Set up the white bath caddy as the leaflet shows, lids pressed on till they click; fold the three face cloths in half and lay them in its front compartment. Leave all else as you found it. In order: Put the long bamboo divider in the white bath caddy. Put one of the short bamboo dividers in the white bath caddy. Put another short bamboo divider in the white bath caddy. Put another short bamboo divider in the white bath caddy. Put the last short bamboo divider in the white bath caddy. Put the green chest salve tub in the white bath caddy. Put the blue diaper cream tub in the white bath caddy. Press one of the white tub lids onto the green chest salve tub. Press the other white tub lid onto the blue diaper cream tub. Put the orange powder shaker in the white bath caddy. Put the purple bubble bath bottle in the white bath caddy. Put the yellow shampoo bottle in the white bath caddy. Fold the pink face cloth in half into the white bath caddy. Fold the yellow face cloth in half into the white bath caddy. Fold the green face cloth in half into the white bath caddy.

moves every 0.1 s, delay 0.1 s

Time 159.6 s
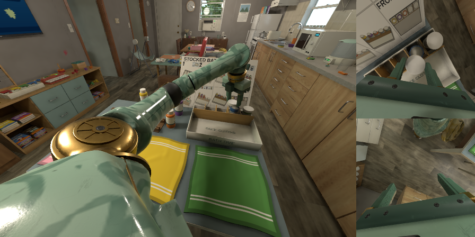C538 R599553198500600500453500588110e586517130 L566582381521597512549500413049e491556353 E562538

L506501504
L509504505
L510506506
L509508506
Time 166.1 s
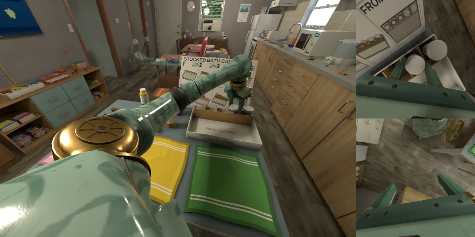C538 R599553198500600501453500588110e586517130 L572591385522597512549500413049e497559350 E562538

L499497500
L499496500
L500497499
hold
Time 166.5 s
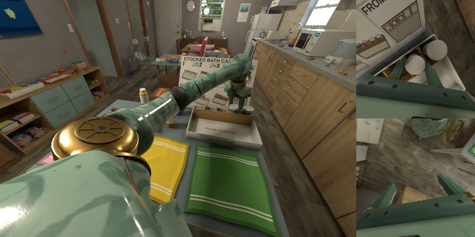C538 R599553198500600500453500588110e586517130 L572590385521597512549500413049e497559350 E562538

hold
hold
L499500500
L500501500
L500501500
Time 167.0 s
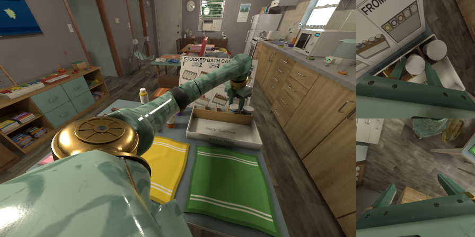C538 R599553198500600500453500588110e586517130 L572590385521597512549500413049e497559350 E562538

hold
L499500500
hold
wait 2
L499499499500500500510
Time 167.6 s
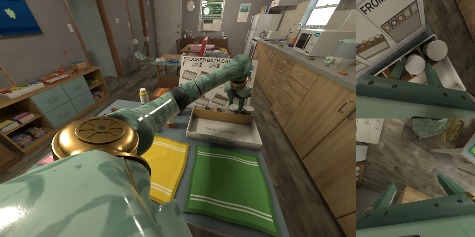C538 R599553198500600500453500588110e586517130 L572591385522597512549500413049e497559350 E562538

L499499499500500500507
hold
L500500500
hold
hold
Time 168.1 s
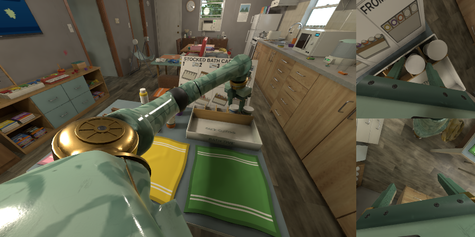C538 R599553198500600500453500588110e586517130 L572591385521597512549500413056e497559350 E562538

hold
L499492500
L498484499500499500500
L495476498500498499500
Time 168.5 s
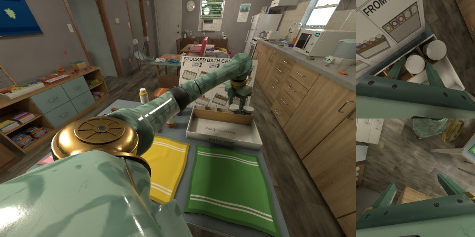C538 R599553198500600500453500588110e586517130 L572588385521597512549500413056e497557350 E562538

L490472496501497499500
L482474494501495499500
L475479492501494498500
L472486492501494498500
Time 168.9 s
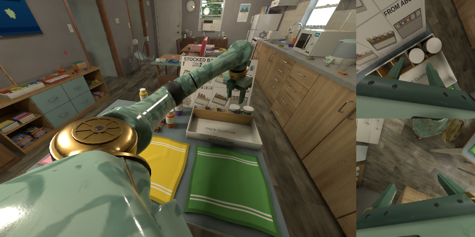C538 R599553198500600501453500588110e586517130 L565577382523596516555501417056e489554353 E562538

L471492493500495499500
L469495493500495499500
L468496493500495499500
L466496494500494499500
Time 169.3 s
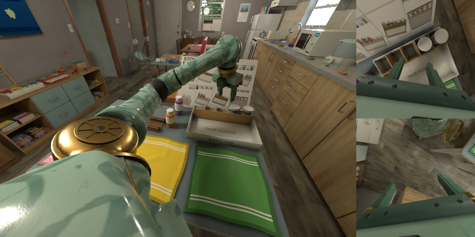C538 R599553198500600501453500588110e586517130 L552574379524595519562500421056e474553356 E562538

L464497494500494499500
L464498494501495499500
L464498495501495499500
L464498495500494499500
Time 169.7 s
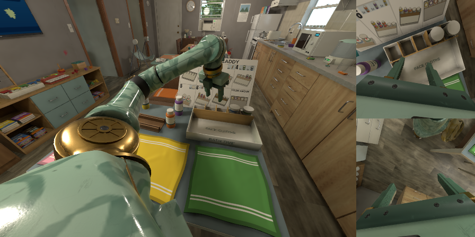C538 R599553198500600501453500588110e586517130 L537572377525594524568500427056e457549356 E562538

L465499495500495499497
L465500495500496500500
L465501495500497500500
L464501495500497500500
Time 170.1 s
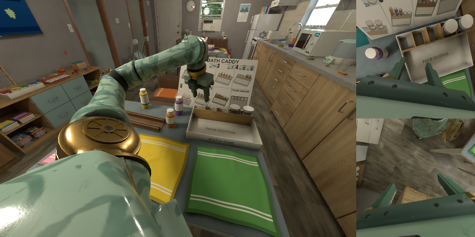C538 R599553198500600501453500588110e586517130 L521572375524593526573500432053e439542351 E562538

L462502496500497500500
L463502496500497499500
L465502496500497499500
L466503497500497500500
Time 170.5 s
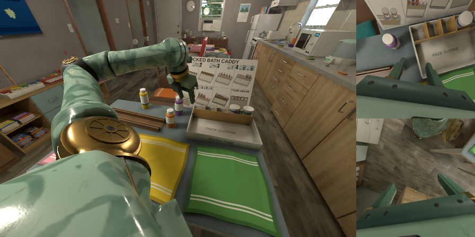C538 R599553198500600501453500588110e586517130 L507573374524593528576500435053e426533344 E562538

L468504498500498500500e474490476
L471506499500498500500e476494477
L475509500500498500500e482497481
L482513500
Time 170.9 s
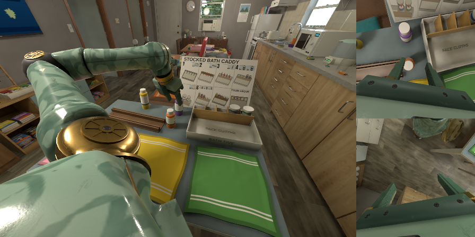C538 R599553198500600501453500588110e586517130 L494575373524593529578500438053e414528333 E562538

L489514500
L494508500
L498502500
L500500500
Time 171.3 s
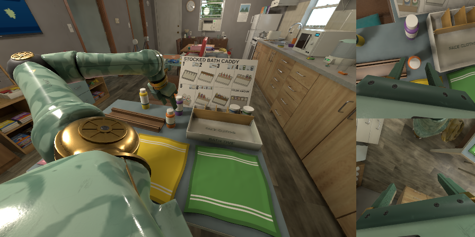C538 R599553198500600501453500588110e586517130 L490580373523593529578500438053e410528328 E562538

hold
L500501500500500500497
L500505499
L500510499501500499497
L500512500
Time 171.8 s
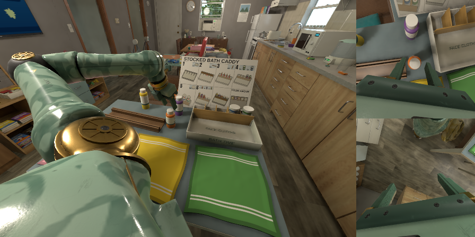C538 R599553198500600501453500588110e586517130 L490582373523593529578500438047e410528328 E562538

L500512500500500500497
L500512499
L499512499
L499507500
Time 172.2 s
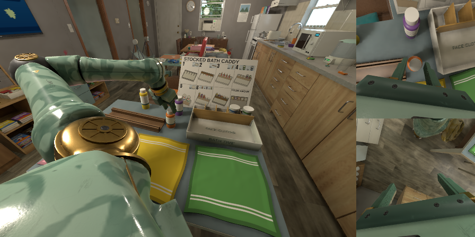C538 R599553198500600500453500588110e586517130 L490587373524593530578500438044e410529329 E562538

hold
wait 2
L500500499500500500476
hold
hold
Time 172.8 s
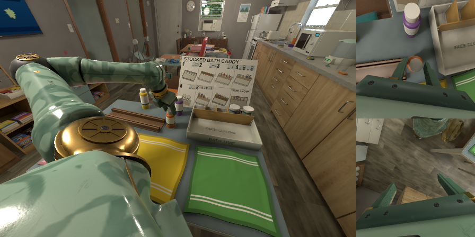C538 R599553198500600500453500588110e586517130 L490589373523593530578500438032e410529329 E562538

hold
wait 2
L500493500
L500486500
L499479500
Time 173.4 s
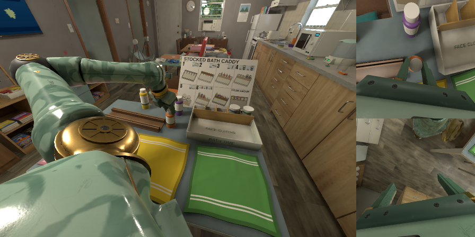C538 R599553198500600500453500588110e586517130 L490587373524593530578500438031e410528328 E562538

L500474500e499499499
L505472500
L510472501
L516474502
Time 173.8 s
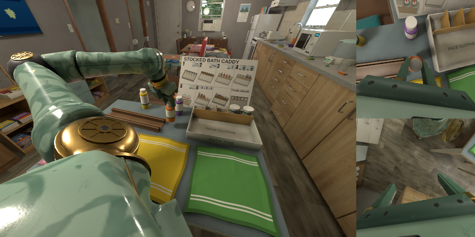C538 R599553198500600500453500588110e586517130 L491576373524593530578500438031e412527330 E562538

L521476502
L522481502
L523487502
L523492503
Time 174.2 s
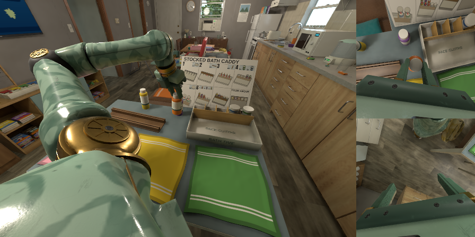C538 R599553198500600500453500588110e586517130 L500566374523593529578500438031e420528338 E562538

L523496504
L524498504
L526498505
L527497506
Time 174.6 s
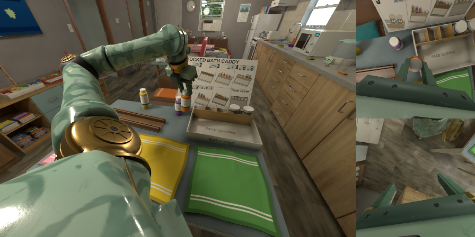C538 R599553198500600500453500588110e586517130 L510565375523593529578500438031e428532345 E562538

L527498506501500500500
L528498507e539529516
L529498507
L530498507
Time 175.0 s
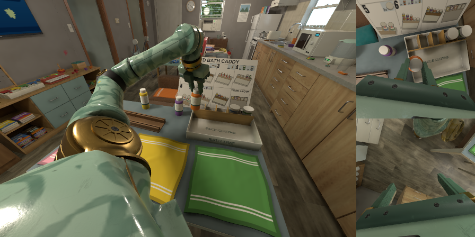C538 R599553198500600500453500588110e586517130 L522565378523593529578500438031e444545353 E562538

L529499507
L528498507
L528498507
L528499507
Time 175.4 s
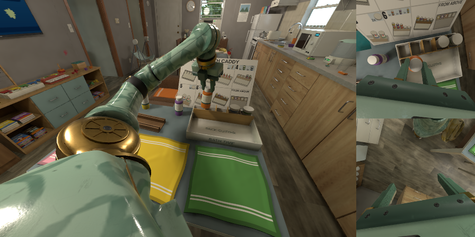C538 R599553198500600500453500588110e586517130 L536564382523593529578500438031e465552356 E562538

L527500508
L528501509
L528502509501500499500
L525504508
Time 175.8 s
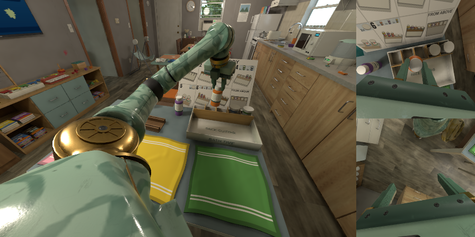C538 R599553198500600500453500588110e586517130 L549565386523593529578500438031e479554356 E562538

L521506507
L513510505
L506511502
L502507501500500499500
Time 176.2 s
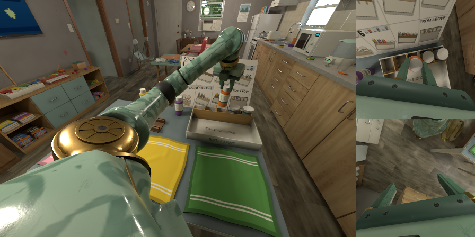C538 R599553198500600500453500588110e586517130 L557569388523593530578501438031e485556354 E562538

L500502500
hold
hold
L499502500
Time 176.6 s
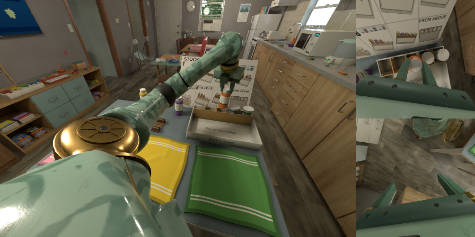C538 R599553198500600500453500588110e586517130 L557570389524592530578500438031e485557354 E562538

L499506500
L499509500
L499511500
L499513499
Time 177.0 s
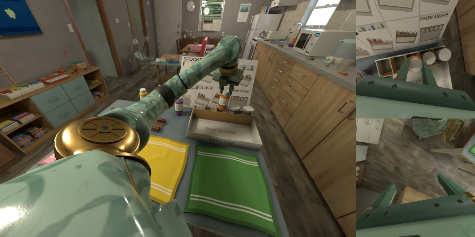C538 R599553198500600500453500588110e586517130 L557574389524592530578500438031e484559354 E562538

L500513499
L500513500
L500513499
L499514500
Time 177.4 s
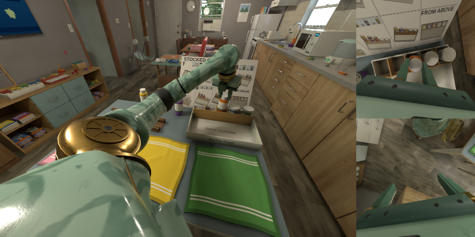C538 R599553198500600501453500588110e586517130 L557580389524592530578500438031e483562353 E562538

L499513500
L500510500
L500507499
hold
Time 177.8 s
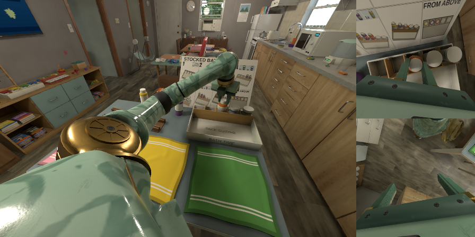C538 R599553198500600500453500588110e586517130 L557585389524592530578500438031e481565353 E562538

hold
hold
L499500500
L500501500
L500501499
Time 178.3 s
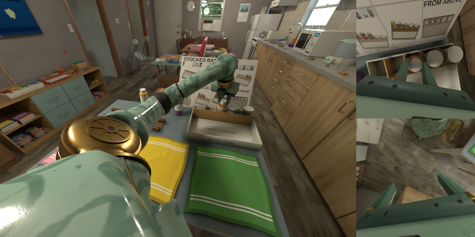C538 R599553198500600500453500588110e586517130 L557586389524592530578500438031e481565353 E562538

L499501499
L499501500
L499501500
L500502499
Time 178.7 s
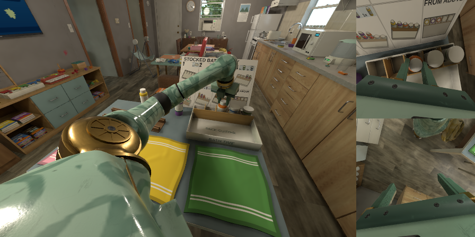C538 R599553198500600500453500588110e586517130 L557587389524592530578500438031e481566353 E562538

hold
L500501500
L499501500
L499501500
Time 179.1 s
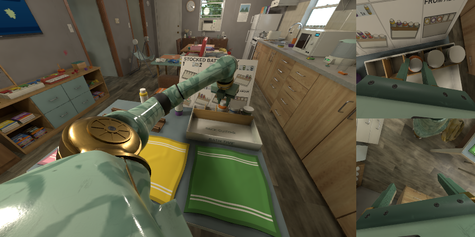C538 R599553198500600500453500588110e586517130 L557588389524592530578500438031e481566353 E562538

L500501500
L500501499
L500502499
hold
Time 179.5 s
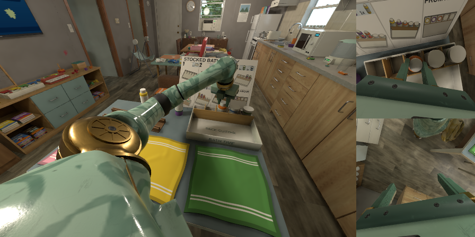C538 R599553198500600501453500588110e586517130 L557588389524592530578500438031e481566353 E562538

L500499500
hold
hold
hold
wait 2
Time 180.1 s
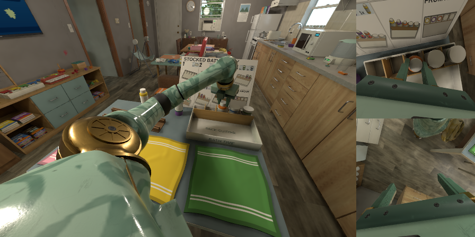C538 R599553198500600500453500588110e586517130 L557588388524592530578500438031e481566353 E562538

L499500500500500500511
hold
hold
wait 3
L499492499500500500503
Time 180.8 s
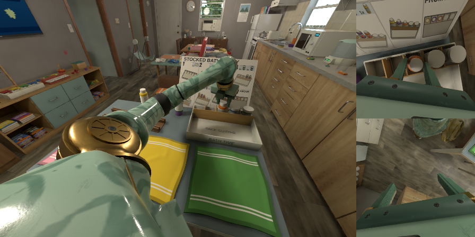C538 R599553198500600500453500588110e586517130 L557588389524592530578500438042e481566353 E562538

L499484499500500500505
L497478498
L493475497500499500500
L483476497500498500500
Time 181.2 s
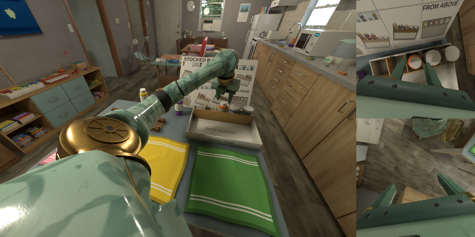C538 R599553198500600500453500588110e586517130 L556581388524592530579500438047e481563353 E562538

L474478498500498500503
L470484500500498501500
L468491502500498501500
L469496504499498500500
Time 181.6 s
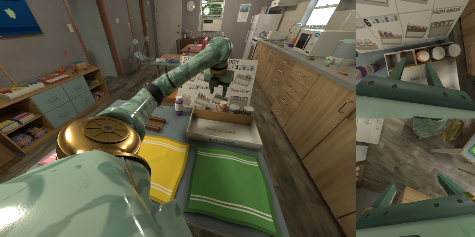C538 R599553198500600501453500588110e586517130 L544572388522592531581501441050e470557356 E562538

L468499506499497500500
L467500507500497500500
L466500508500497500500
L466500509499497501500
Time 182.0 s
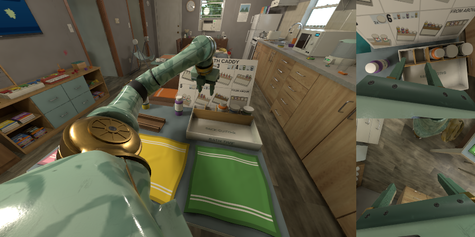C538 R599553198500600501453500588110e586517130 L531572390522592532583500444050e459554356 E562538

L465500509499497501500
L465500508500497500500
L467500508500497500500
L469499508500497500500
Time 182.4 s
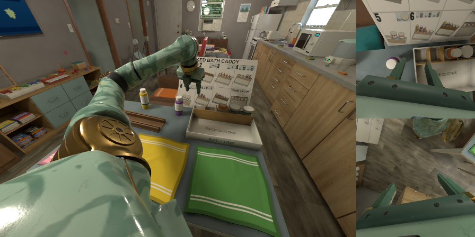C538 R599553198500600501453500588110e586517130 L514572395519592533586500449050e439543351 E562538

L471500508500497500503
L474501508499498500500
L477503507499498500500
L483508505
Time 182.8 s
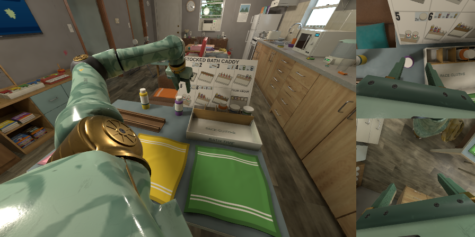C538 R599553198500600501453500588110e586517130 L503573399518593533588500452053e429530345 E562538

L490511503
L496508501
hold
hold
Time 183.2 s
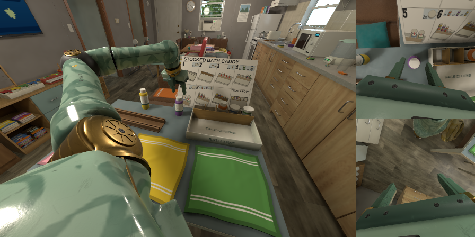C538 R599553198500600500453500588110e586517130 L500576399518593533588500452053e428529344 E562538

L499500500
hold
L499500500500500500497
L500502499
L500506499
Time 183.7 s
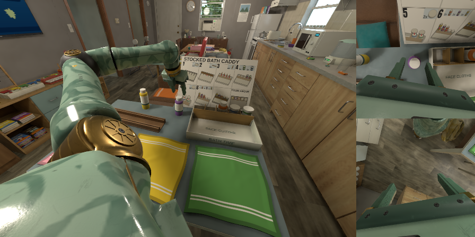C538 R599553198500600500453500588110e586517130 L500577399518593533588500452050e428529344 E562538

L499510500
L499512500500499500495
L499513500
L500513500
